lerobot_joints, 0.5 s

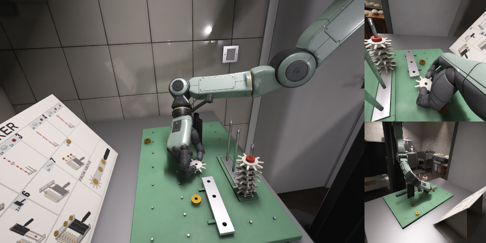R joints 10 30 54 42 -94 -65, 598 62 44, -37 19 -91, 46 89 0, 17, tips 23 30 129, 23 80 131, 8 52 78, -13 50 70. Torso joints 816. Base. Camera 631 481 422, 2 -89 -46, -100 0 -4
{"j1.pos": 9.9, "j2.pos": 29.9, "j3.pos": 54.2, "j4.pos": 42.3, "j5.pos": -93.7, "j6.pos": -65.2, "grip.pos": 14, "thumb_x.pos": 22.9, "thumb_y.pos": 30.4, "thumb_z.pos": 129.4, "index_x.pos": 22.9, "index_y.pos": 79.9, "index_z.pos": 131.0, "middle_x.pos": 8.2, "middle_y.pos": 52.3, "middle_z.pos": 77.7, "ring_x.pos": -13.3, "ring_y.pos": 49.8, "ring_z.pos": 69.8, "t1.pos": 815.6, "forward.pos": 0.0, "left.pos": 0.0, "turn_left.pos": 0.0}

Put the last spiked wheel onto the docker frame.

{"j1.pos": 9.9, "j2.pos": 21.9, "j3.pos": 81.5, "j4.pos": 44.7, "j5.pos": -101.9, "j6.pos": -45.0, "grip.pos": 2, "thumb_x.pos": 21.9, "thumb_y.pos": 36.4, "thumb_z.pos": 126.4, "index_x.pos": 24.0, "index_y.pos": 72.9, "index_z.pos": 128.5, "middle_x.pos": 8.2, "middle_y.pos": 53.4, "middle_z.pos": 76.1, "ring_x.pos": -14.3, "ring_y.pos": 51.5, "ring_z.pos": 67.2, "t1.pos": 815.6, "forward.pos": 0.1, "left.pos": 0.0, "turn_left.pos": 0.0}
